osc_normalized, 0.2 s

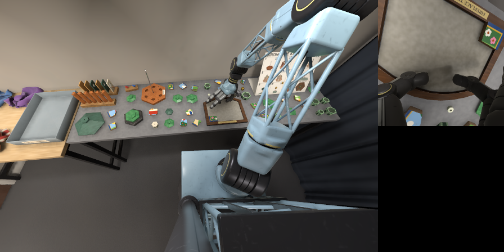R 580 -71 44, -18 14 -97, -34 92 19, 46, tips 0 -36 158, 30 124 157, 0 33 160, -30 125 157. Base. Head -2 63. Camera 4 202 801, 45 -1 -89, -3 -100 0

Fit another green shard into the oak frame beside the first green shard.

[0.222, -0.149, -0.003, -0.009, -0.039, -0.555, 0.40, 0.000, 0.000, 0.000, 0.000, 0.000, 0.000, 0.000, 0.000, 0.000, 0.000, 0.000, 0.000, 0.000, 0.000, 0.000, 0.000, 0.000]
